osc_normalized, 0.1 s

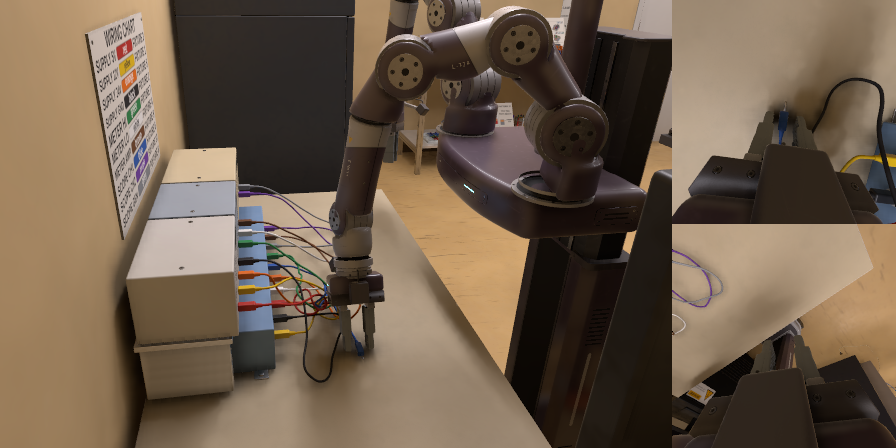R 170 -413 962, 3 17 -98, -48 -86 -16, 30. L 377 181 818, -1 38 -93, 100 1 -1, 30. Base. Camera 551 933 1415, -15 -89 -43, -99 16 1

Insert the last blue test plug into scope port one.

[0.000, 0.000, 0.000, 0.000, 0.000, 0.000, 0.36, 0.002, 0.003, 0.002, -0.002, -0.005, 0.000, 1.00, 0.000, 0.000, 0.000]
